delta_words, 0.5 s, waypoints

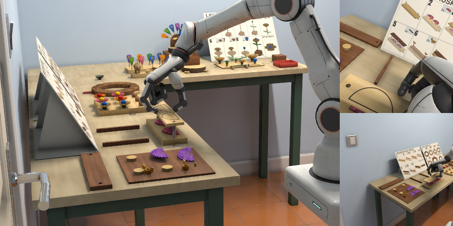R -27 495 1833, 10 96 -26, -97 3 -25, 30, tips 23 31 159, 23 101 158, 9 64 89, -15 61 80, -31 59 72. Base. Camera 562, -1 26 97, 100 3 0

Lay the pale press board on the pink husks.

R left 1 down 4 near 2 close 15t501517494i502485494m500500500r500501500l501500500 B500500500
